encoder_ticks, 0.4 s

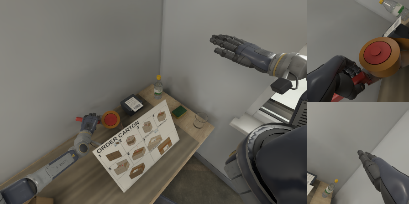R joints 92 48 -30 118 88 -85 -17, 392 -387 544, 55 15 -82, 79 22 57, 29, tips 55 104 74, 27 144 96, 4 153 102, -17 145 97, -40 123 85. L joints 40 47 -113 57 -78 -29 125, 638 150 126, 67 4 -74, -66 49 -57, 15, tips 16 -30 124, 24 -60 125, 4 -60 125, -12 -59 122, -27 -58 110. Torso joints 773. Base. Head -20 50. Camera 106 -27 830, 60 -22 -77, -34 -94 0
3095,2596,1706,3391,3044,1077,1858,29,55,104,74,27,144,96,4,153,102,-17,145,97,-40,123,85,2506,2585,767,2691,1155,1714,3466,15,16,-30,124,24,-60,125,4,-60,125,-12,-59,122,-27,-58,110,773,0,0,2048,1820,2617

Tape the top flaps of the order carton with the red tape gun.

3096,2596,1706,3391,3044,1077,1857,29,55,104,74,27,144,96,4,152,103,-18,145,97,-40,123,85,2456,2625,703,2651,988,1619,3591,1,14,-74,101,20,-37,114,5,-47,119,-12,-55,120,-25,-54,108,773,0,0,2048,1819,2617
